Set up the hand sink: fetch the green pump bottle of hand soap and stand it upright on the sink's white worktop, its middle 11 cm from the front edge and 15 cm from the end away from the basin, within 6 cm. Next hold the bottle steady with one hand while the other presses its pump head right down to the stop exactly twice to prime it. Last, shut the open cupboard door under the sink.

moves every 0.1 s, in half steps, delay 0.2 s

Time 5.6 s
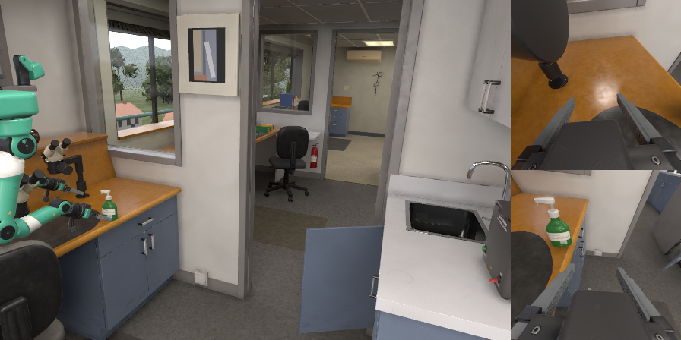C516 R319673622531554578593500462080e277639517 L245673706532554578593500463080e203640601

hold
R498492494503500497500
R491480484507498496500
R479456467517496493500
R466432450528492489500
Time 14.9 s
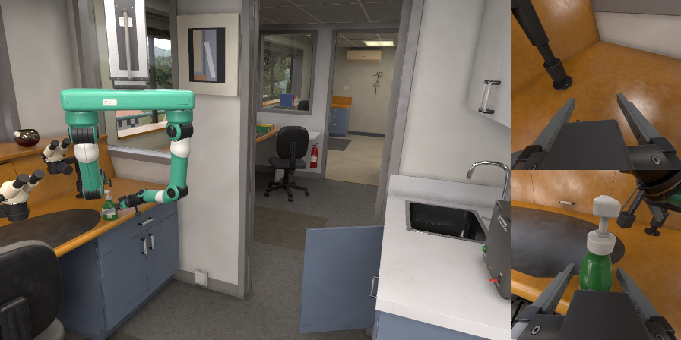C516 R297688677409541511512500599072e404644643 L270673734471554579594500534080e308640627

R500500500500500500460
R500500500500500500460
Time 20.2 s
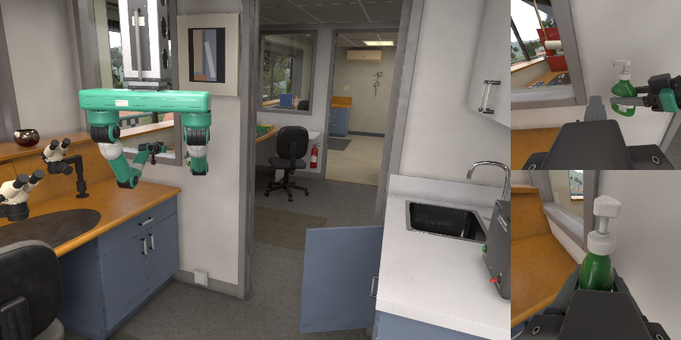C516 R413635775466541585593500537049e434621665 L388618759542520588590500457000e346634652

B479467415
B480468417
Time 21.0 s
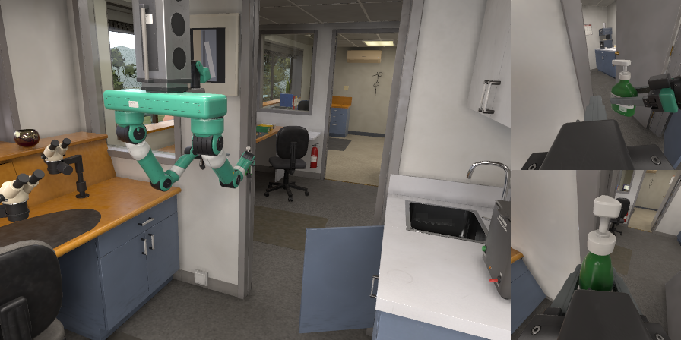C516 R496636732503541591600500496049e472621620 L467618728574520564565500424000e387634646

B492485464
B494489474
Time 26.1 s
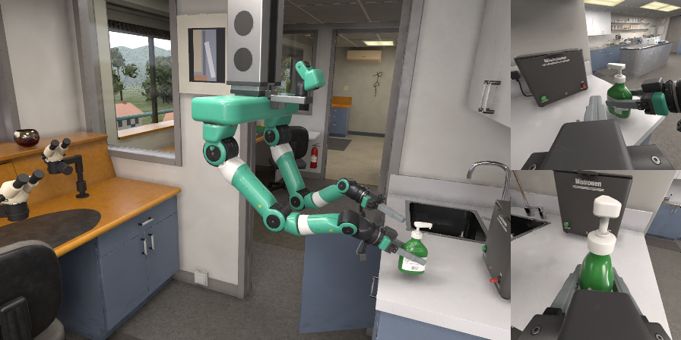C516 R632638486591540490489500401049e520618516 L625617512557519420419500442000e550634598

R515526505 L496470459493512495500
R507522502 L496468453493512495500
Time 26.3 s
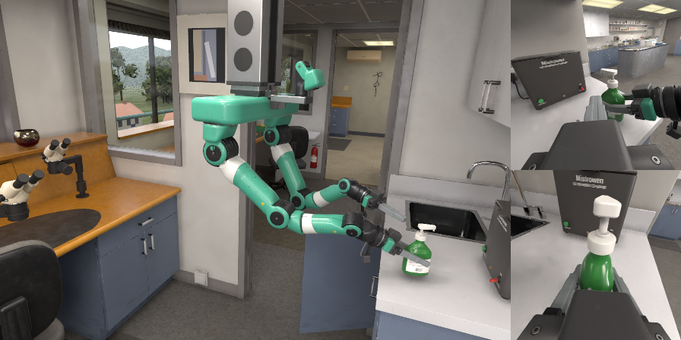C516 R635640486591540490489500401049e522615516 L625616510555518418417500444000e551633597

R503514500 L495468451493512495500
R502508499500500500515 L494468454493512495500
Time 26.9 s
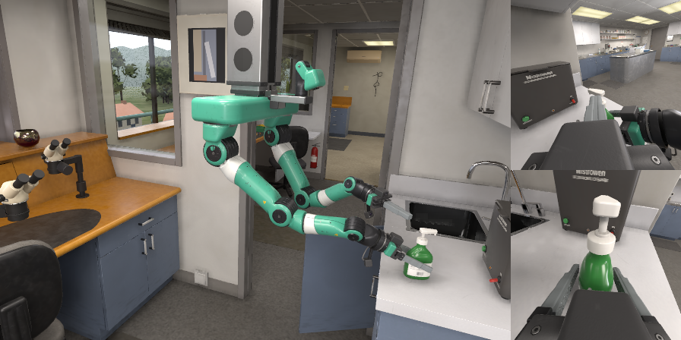C516 R636643486591540490489500401064e523614516 L624609500548512413413500451000e555629592

L498492489
R500498500 L500496494500502500500
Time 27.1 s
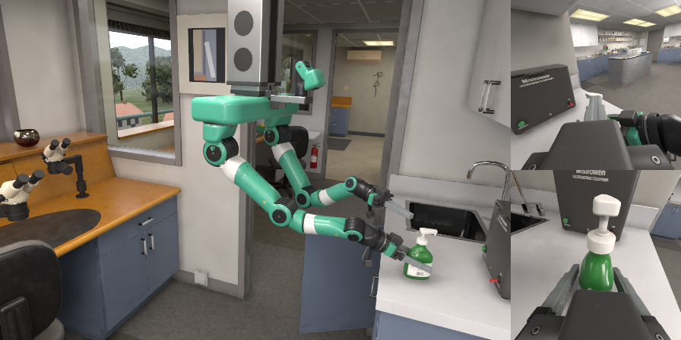C516 R636643486591540490489500401064e523614516 L624608498547511412412500453000e556628591

hold
hold
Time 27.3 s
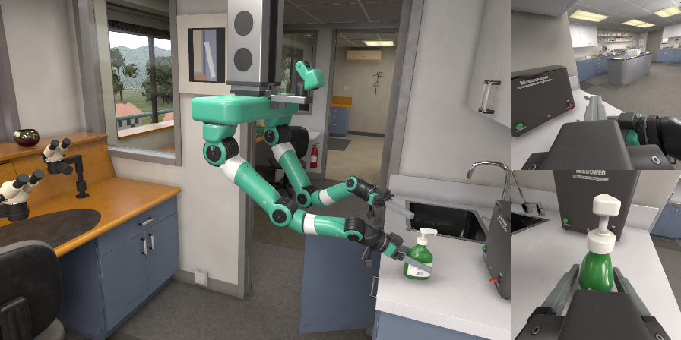C516 R636643486591540490489500401064e523614516 L624607497547511412412500453000e556628590

L500500500
hold
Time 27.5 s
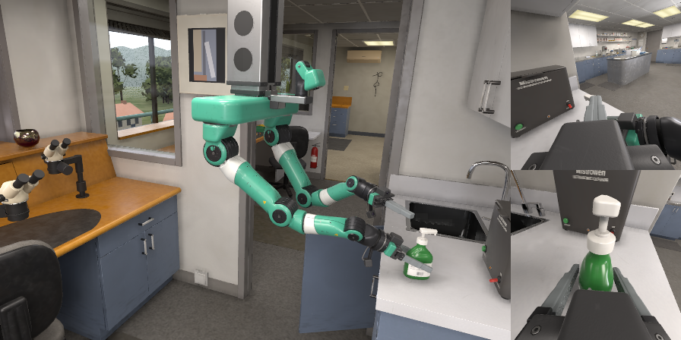C516 R636643486591540490489500401064e523614516 L624607497546511412411500453000e556627590

hold
R500500500500500500460 L507500486
R500500500500500500460 L515500471
R500500500500500500460 L524502455
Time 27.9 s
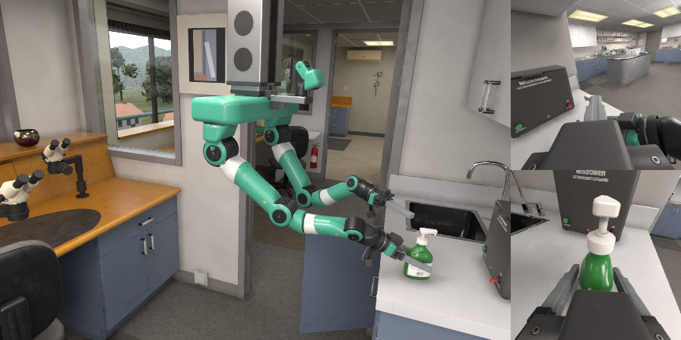C516 R636643487591540490489500401064e523614516 L624608497546511412412500453000e556627590

R500500500500500500460 L529504445
R500500500500500500490 L528512447
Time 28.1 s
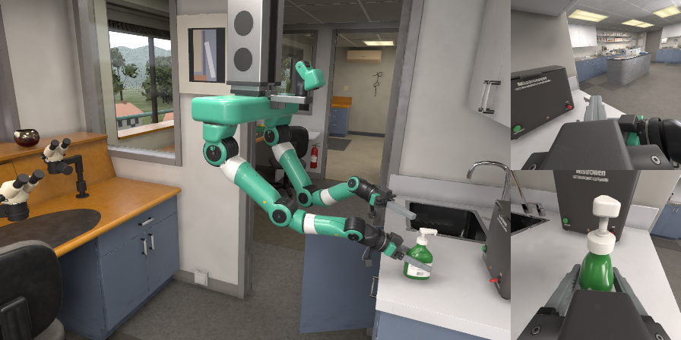C516 R636643486591540490489500401049e523614516 L625608494546511412411500454000e558625588

R500500500500500500490 L523520453
R500500500500500500490 L515528468
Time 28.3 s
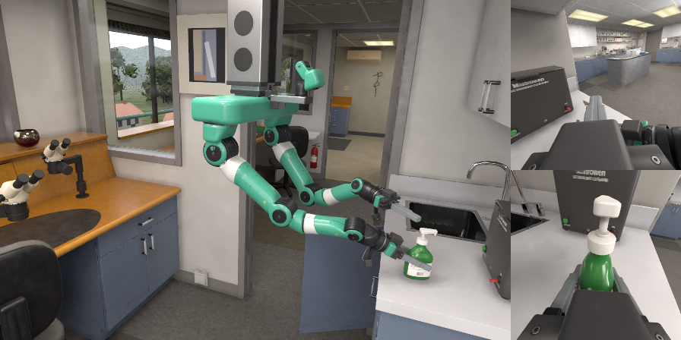C516 R636643486591540490489500401049e523614516 L628608490546511412411500454000e560622586

L510534484
L505538493
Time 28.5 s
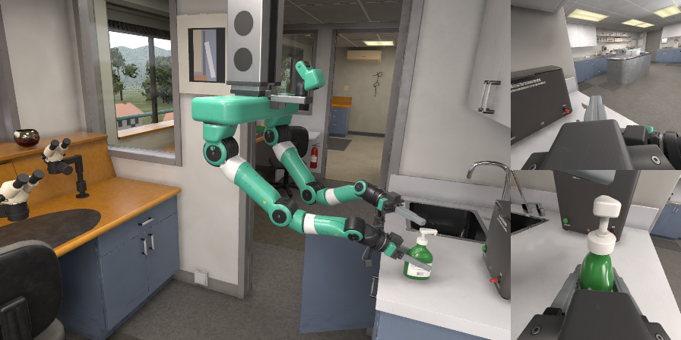C516 R636643486591540490489500401049e523614516 L629610486546511412411500454000e561620584

L503538497
L500542500
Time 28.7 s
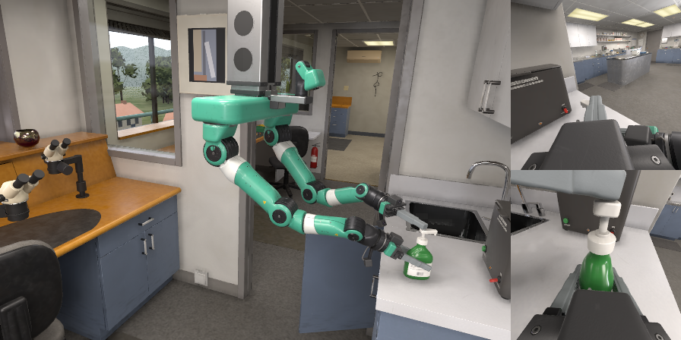C516 R636643486591540490489500401049e523614516 L630612486546510412411500454000e561620584

L498544501501500502500
L498540501
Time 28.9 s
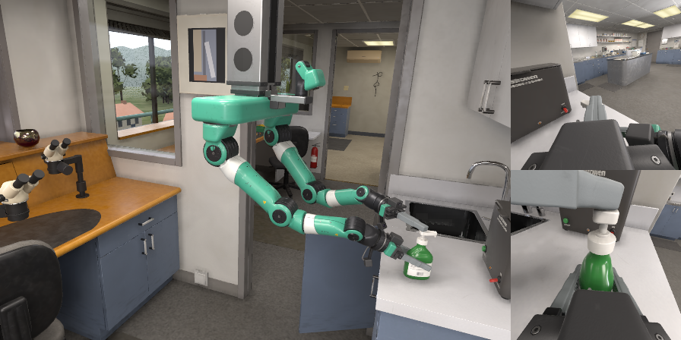C516 R636643486591540490489500401049e523614516 L630614486547509412412500453000e560620584

hold
hold
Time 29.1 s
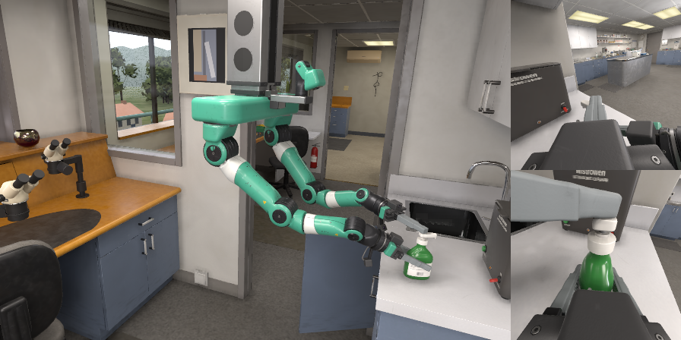C516 R636643486591540490489500401049e523614516 L630615486547507412412500453000e560621584

R498502501 L498502501500500500510
L498502501501500502505
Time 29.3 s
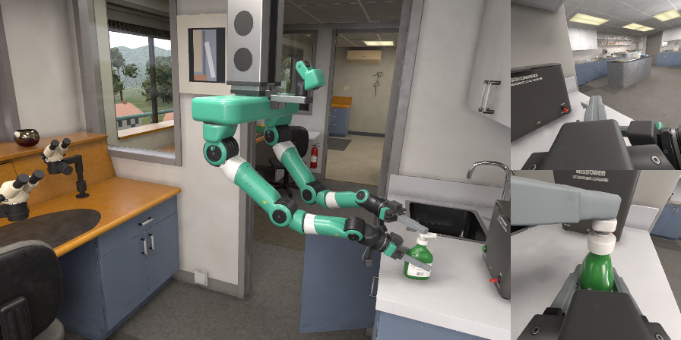C516 R636643486591540490489500401049e523615516 L631615486547506412412500453000e560621584

hold
hold
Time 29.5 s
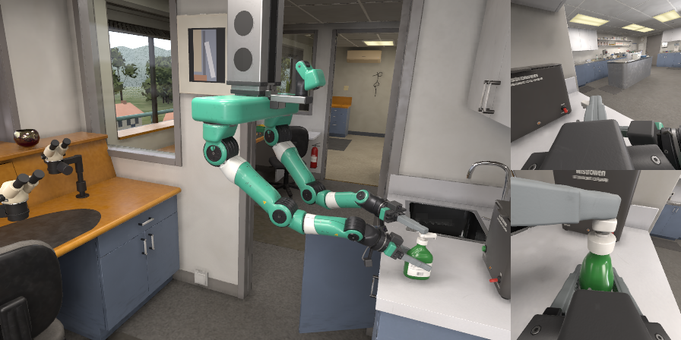C516 R636643486591540490489500401049e523615516 L631614486547505412412500453000e560621584

hold
hold
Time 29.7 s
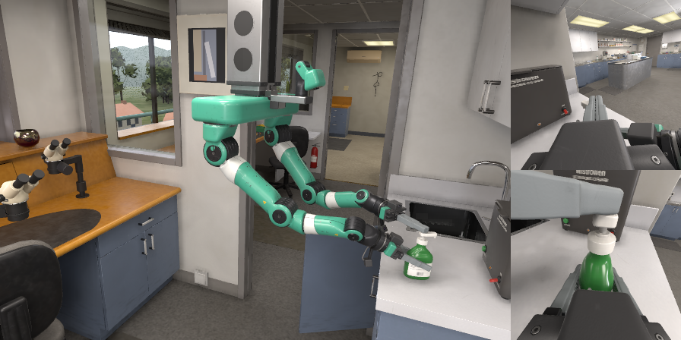C516 R636643486591540490489500401049e523615516 L631613486547505412412500453000e560621584

L496500501507502502500
L494490502508502503500
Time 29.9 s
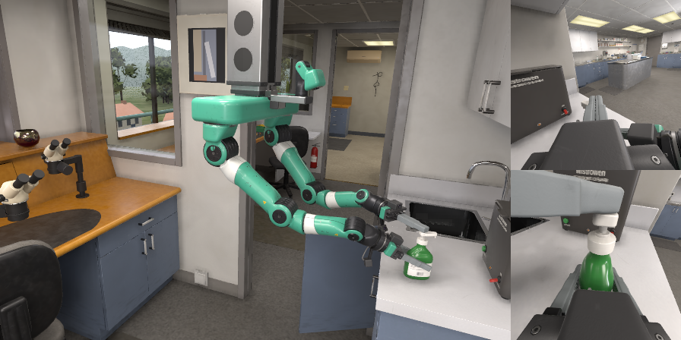C516 R636643486591540490489500401049e523615516 L631613486547505412412500453000e560621584

L494480502511502506500
L494476502511500506500
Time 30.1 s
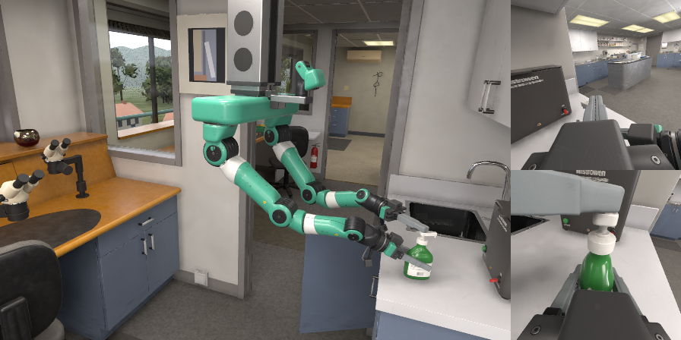C516 R636643486591540490489500401049e523615516 L630613486547507412412500453000e560621584

L497480503
hold
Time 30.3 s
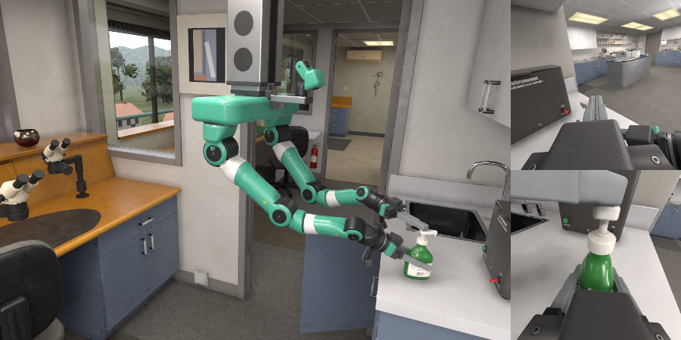C516 R636643486591540490489500401049e523615516 L630611486546511412411500454000e561620584

hold
hold
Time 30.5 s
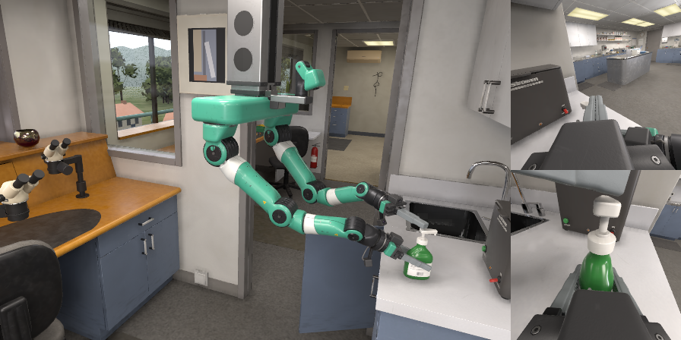C516 R636643487591540490489500401049e523615516 L630610486546512412411500453000e561620583

hold
hold
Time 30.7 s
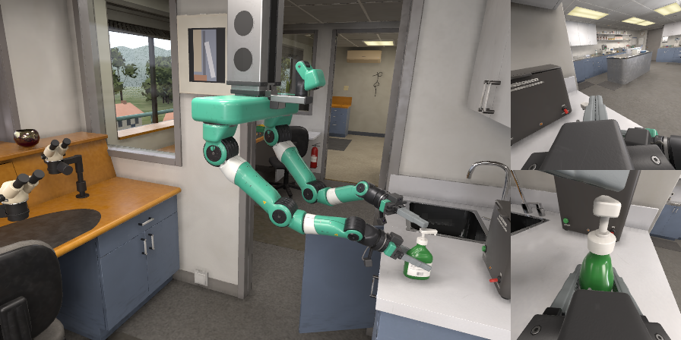C516 R636643487591540490489500401049e523615516 L630609486546512412412500453000e561619583

L500510500
L500522500
L500534500
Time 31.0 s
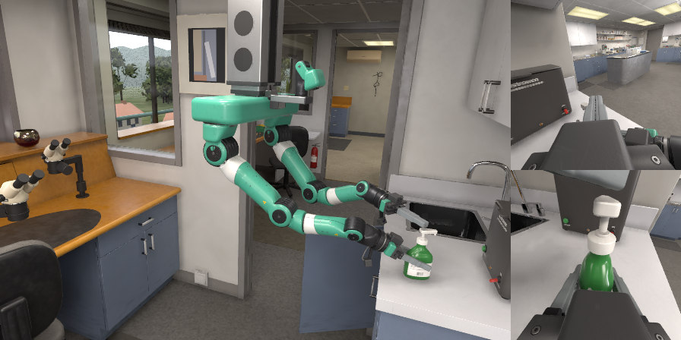C516 R636643487591540490489500401049e523615516 L630609486546512412412500453000e561619583

L500538500499500498500
L500540500
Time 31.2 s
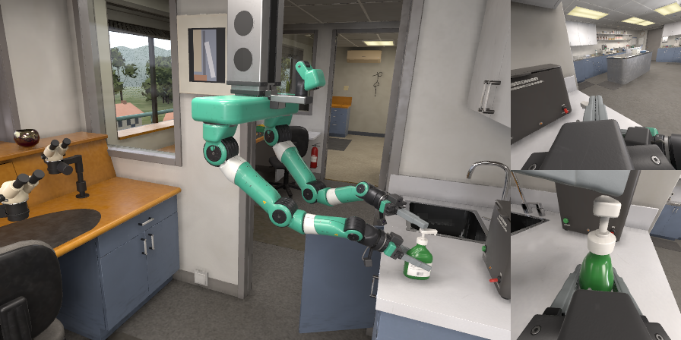C516 R636643487591540490489500401049e523615516 L630612486546512412411500453000e561620583

L500542503
L498540501
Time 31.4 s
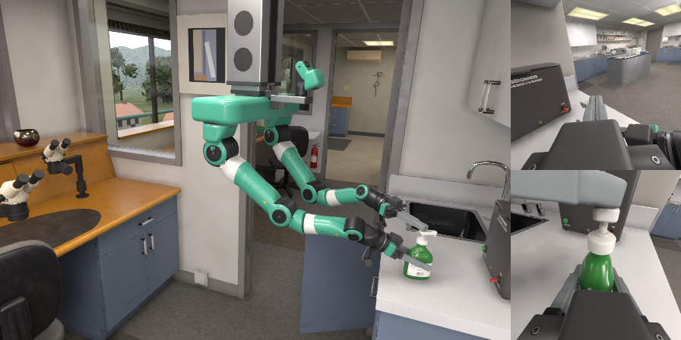C516 R636643487591540490489500401049e523615516 L630613486546510412412501453000e560620584

hold
hold
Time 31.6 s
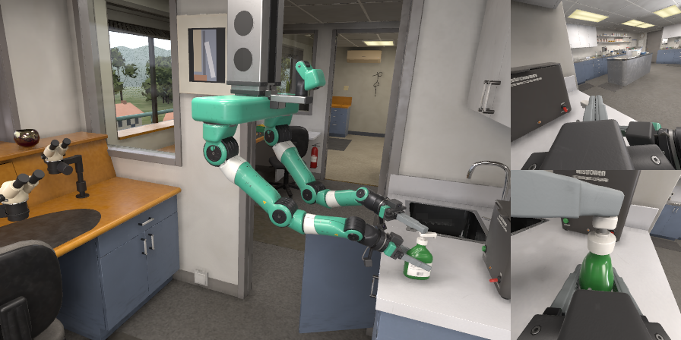C516 R636643487591540490489500401049e523615516 L630615486547509412412501453000e560621584

hold
hold
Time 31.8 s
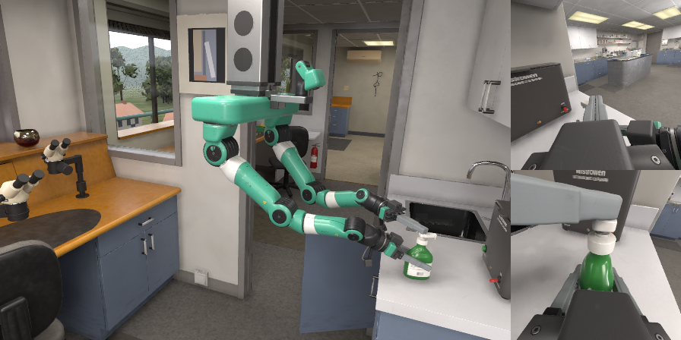C516 R636643486591540490489500401049e523615516 L630615486547508412412501453000e560621584

hold
L496510501507502505500
